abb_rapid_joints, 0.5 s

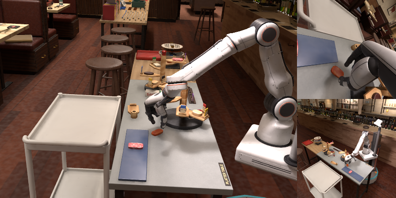R joints -37 18 111 -66 57 65, 569 224 63, -7 -23 -97, 97 -24 -1, 23, tips 21 35 177, 22 97 178, 9 62 106, -14 57 94, -30 55 85. Torso joints 413. Base. Camera -89 1497 789, 45 -80 -39, -86 -51 5
MoveAbsJ [-37.0,17.5,110.9,-66.0,56.6,65.1], vmax, fine, tool0;
g_MoveTo 23.3;
Set_thumb [21.2,35.3,176.7];
Set_index [21.9,97.4,178.4];
Set_middle [9.3,62.3,106.0];
Set_ring [-14.4,57.4,94.0];
Set_little [-30.3,55.5,85.0];
Set_torso [412.6];
Set_base [0.0,0.0,0.0];

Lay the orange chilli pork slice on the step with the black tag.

MoveAbsJ [-36.8,18.5,112.1,-67.7,54.2,68.3], vmax, fine, tool0;
g_MoveTo 23.5;
Set_thumb [21.4,35.4,176.7];
Set_index [21.7,97.6,178.4];
Set_middle [9.2,62.1,105.9];
Set_ring [-14.5,57.3,94.1];
Set_little [-29.9,55.5,85.0];
Set_base [-0.2,0.1,0.0];
